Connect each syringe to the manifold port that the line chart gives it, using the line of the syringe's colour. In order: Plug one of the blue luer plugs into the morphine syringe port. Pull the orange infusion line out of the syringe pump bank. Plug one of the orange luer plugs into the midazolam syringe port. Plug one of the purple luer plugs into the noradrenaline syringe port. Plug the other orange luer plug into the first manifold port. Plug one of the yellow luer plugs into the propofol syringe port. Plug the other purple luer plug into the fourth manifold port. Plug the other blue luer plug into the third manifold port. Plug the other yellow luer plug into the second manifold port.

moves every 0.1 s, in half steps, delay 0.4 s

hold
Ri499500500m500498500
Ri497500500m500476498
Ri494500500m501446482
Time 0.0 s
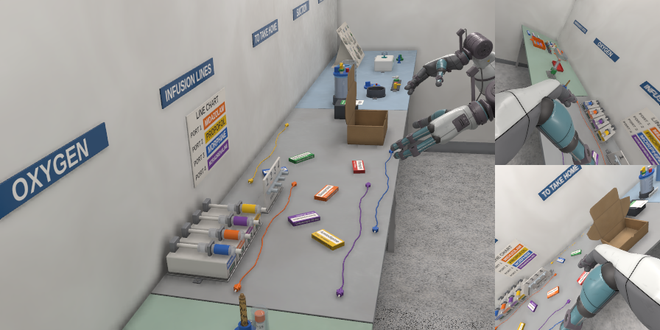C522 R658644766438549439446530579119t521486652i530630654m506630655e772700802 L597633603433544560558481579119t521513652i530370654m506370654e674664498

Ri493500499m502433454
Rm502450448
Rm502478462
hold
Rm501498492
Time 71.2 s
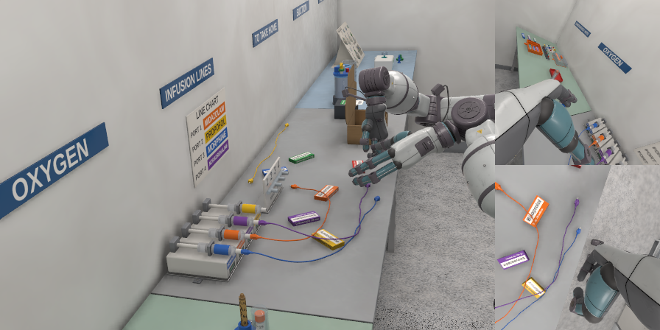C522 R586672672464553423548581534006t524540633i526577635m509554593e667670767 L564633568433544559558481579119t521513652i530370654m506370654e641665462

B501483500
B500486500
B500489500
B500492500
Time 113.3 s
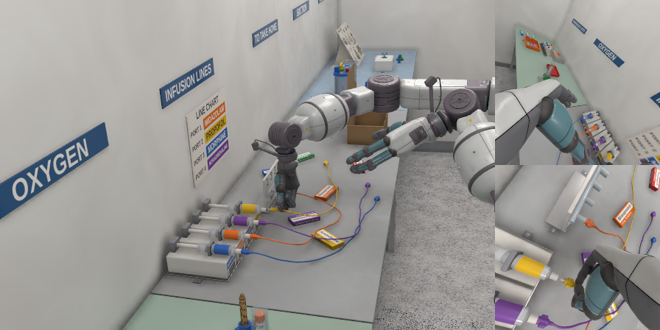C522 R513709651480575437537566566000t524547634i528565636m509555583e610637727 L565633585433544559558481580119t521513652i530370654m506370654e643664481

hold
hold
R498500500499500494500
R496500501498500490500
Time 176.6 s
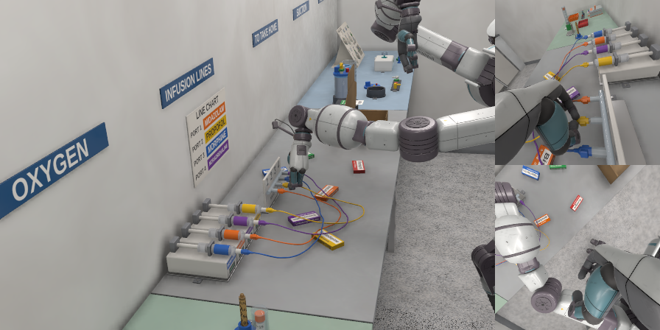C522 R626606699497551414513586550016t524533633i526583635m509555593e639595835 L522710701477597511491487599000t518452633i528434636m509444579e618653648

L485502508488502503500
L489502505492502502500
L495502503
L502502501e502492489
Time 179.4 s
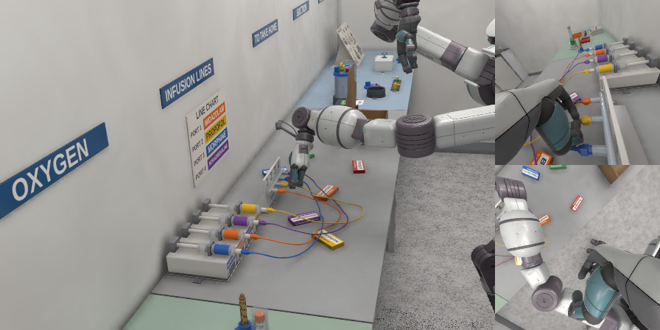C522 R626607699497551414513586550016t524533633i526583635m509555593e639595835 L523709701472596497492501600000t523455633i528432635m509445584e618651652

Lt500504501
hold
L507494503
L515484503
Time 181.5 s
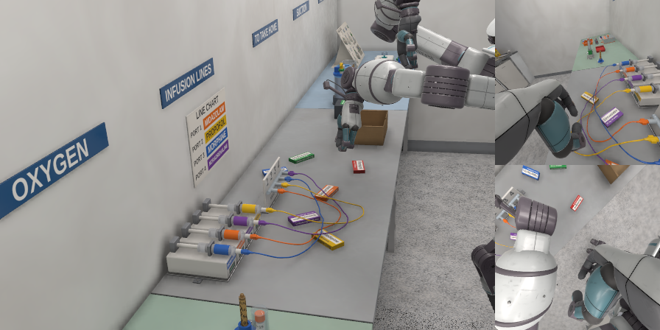C522 R626607699497551414513586550016t524533633i526583635m509555593e639595835 L566673691471596497492501600006t524461633i526423635m508446593e628604621

hold
L500500500
hold
hold
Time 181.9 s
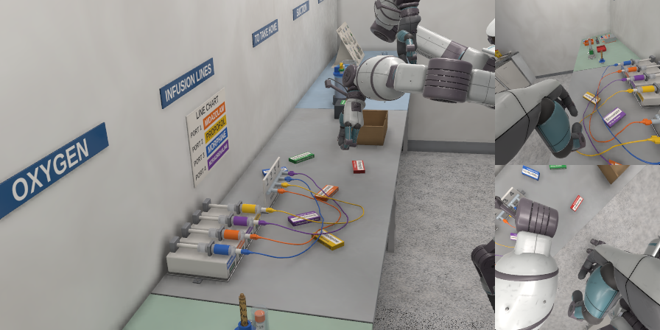C522 R626607699497551414513586550016t524533633i526583635m509555593e639595835 L567672691472596497492501600006t524461633i526423635m508446593e628602621

hold
hold
hold
hold
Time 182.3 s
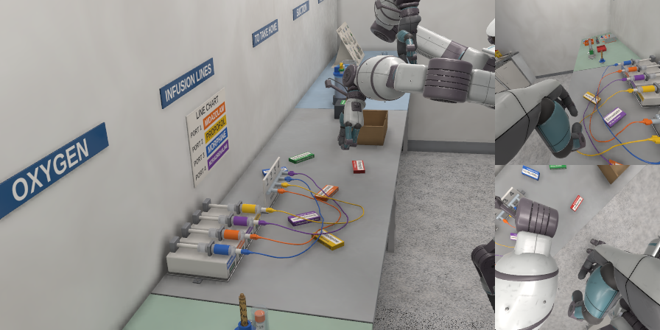C522 R626607699497551414513586550016t524533633i526583635m509555593e639595835 L567672691472596497492501600006t524461633i526423635m508446593e628602621

hold
hold
hold
hold
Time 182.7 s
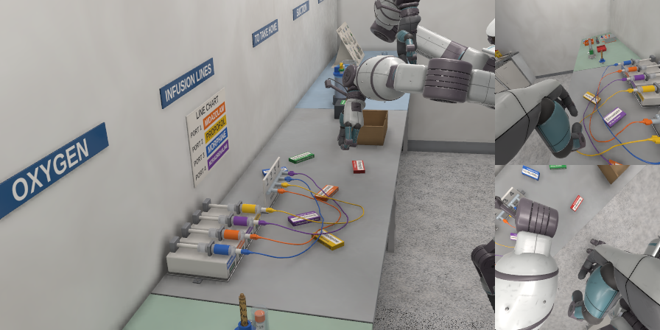C522 R626607699497551414513586550016t524533633i526583635m509555593e639595835 L567672691472596497492501600006t524461633i526423635m508446593e628602621

done
